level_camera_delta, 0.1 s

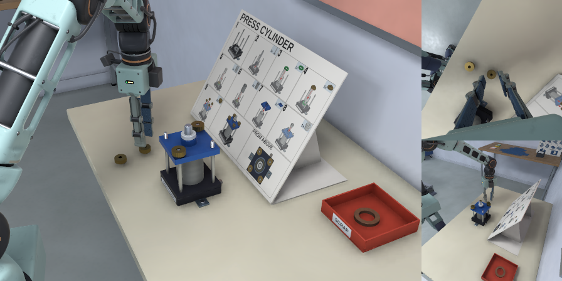R -163 620 1014, 0 100 0, 24 0 97, 37. Base. Camera 1474, -1 54 84, 100 1 0

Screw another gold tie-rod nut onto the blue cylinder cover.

R500504500500501500500 B500500500
